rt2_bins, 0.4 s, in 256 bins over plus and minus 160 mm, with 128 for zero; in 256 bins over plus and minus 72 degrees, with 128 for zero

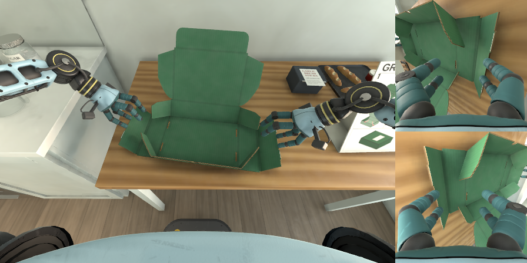R 394 -238 95, 9 59 -80, 12 79 60, 73, tips 18 -45 130, 19 44 128, -19 44 128, -19 -44 130. L 463 221 95, -9 -59 -80, 12 79 -60, 73, tips 19 46 130, 19 -43 128, -19 -43 128, -19 44 129. Base. Head 0 56. Camera 121 0 516, 56 0 -83, 0 -100 0

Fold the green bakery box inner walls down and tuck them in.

0 118 58 106 93 132 127 85 129 130 127 128 128 128 128 128 128 128 130 126 139 199 106 162 123 127 84 127 125 126 128 128 128 128 128 128 128 126 127 128 128 128 128 128
